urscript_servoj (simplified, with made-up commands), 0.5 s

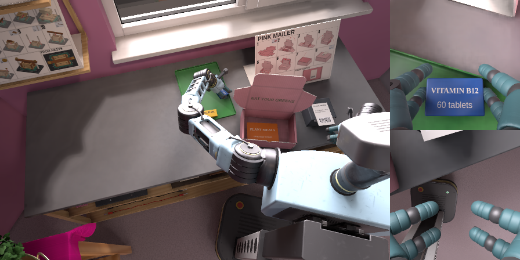R joints 63 53 -79 125 -110 90 -27, 370 -162 917, 0 0 -100, 13 -99 0, 34, tips 19 -25 109, 19 25 110, -19 25 110, -19 -25 110. L joints 55 53 -78 56 -64 42 -153, 592 363 809, 41 -40 -82, -70 -71 0, 59, tips 19 38 131, 19 -37 131, -19 -46 131, -19 46 131. Torso joints 741. Base. Camera -185 318 1956, 41 10 -91, 23 -97 -1
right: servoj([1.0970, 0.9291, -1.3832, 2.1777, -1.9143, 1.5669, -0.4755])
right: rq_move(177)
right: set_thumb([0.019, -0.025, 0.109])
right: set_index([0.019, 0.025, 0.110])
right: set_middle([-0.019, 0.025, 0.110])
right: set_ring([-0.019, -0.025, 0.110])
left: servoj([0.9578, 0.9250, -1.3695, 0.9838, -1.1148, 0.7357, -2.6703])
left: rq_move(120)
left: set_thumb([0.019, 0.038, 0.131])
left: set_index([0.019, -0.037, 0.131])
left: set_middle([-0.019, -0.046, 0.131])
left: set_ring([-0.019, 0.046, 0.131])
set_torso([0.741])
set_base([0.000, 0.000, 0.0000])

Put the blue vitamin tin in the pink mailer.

right: servoj([1.0968, 0.9299, -1.3833, 2.1790, -1.9147, 1.5668, -0.4749])
right: set_thumb([0.019, -0.026, 0.109])
right: set_index([0.019, 0.026, 0.109])
right: set_ring([-0.019, -0.026, 0.110])
left: servoj([1.0329, 1.0197, -1.3867, 1.1305, -1.1750, 0.7722, -2.5469])
left: rq_move(105)
left: set_thumb([0.019, 0.041, 0.131])
left: set_index([0.019, -0.041, 0.131])
left: set_middle([-0.019, -0.038, 0.131])
left: set_ring([-0.019, 0.038, 0.131])
